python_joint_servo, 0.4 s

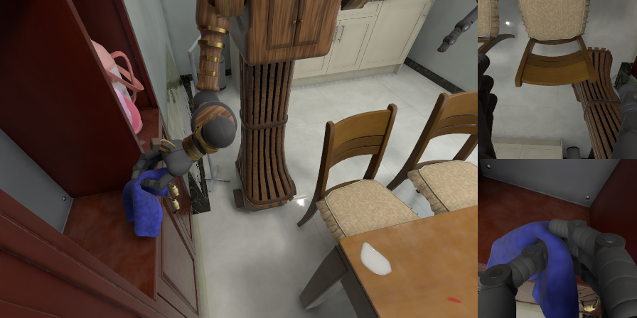R joints 16 15 101 -50 -105 136, 514 -526 1066, 0 -88 -47, -93 -16 32, 6, tips 0 -12 145, 23 1 146, 0 12 148, -23 13 144. L joints -7 143 119 -43 61 -71, 435 370 1269, 0 0 -100, 0 -100 0, 126, tips 0 76 145, 23 -74 147, 0 -74 147, -23 -74 147. Torso joints 858. Camera 924 -355 1524, -67 13 -74, 22 98 -3
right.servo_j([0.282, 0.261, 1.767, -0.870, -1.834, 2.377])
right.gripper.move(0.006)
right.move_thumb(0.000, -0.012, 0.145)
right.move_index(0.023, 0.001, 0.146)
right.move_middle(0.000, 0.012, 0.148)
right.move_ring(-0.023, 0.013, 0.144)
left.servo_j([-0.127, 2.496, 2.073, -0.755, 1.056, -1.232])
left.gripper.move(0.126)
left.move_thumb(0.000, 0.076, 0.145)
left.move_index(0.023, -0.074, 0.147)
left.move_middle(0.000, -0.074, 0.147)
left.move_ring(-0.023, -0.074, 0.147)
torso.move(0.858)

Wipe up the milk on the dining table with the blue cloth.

right.servo_j([0.283, 0.250, 1.924, -0.658, -1.810, 2.203])
right.gripper.move(0.000)
right.move_thumb(0.000, 0.005, 0.136)
right.move_index(0.023, -0.005, 0.142)
right.move_middle(0.000, -0.004, 0.142)
right.move_ring(-0.023, 0.012, 0.144)
